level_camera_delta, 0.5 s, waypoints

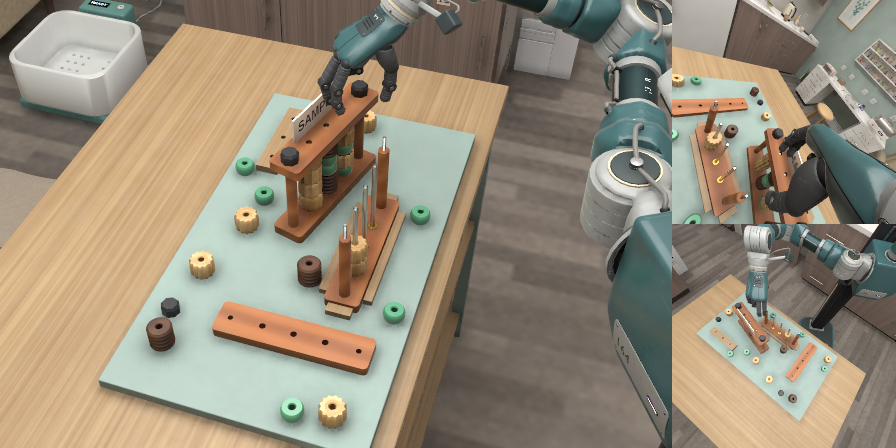R 37 805 1033, -1 100 0, -95 -1 -31, 59, tips 15 10 124, 24 84 126, 6 84 126, -10 41 66, -21 39 60. Base. Camera 1064, 0 72 69, 100 0 0

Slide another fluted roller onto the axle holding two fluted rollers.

R511520647501504499501t500500500i500500500m500500500r500500500l500500500 B500500500
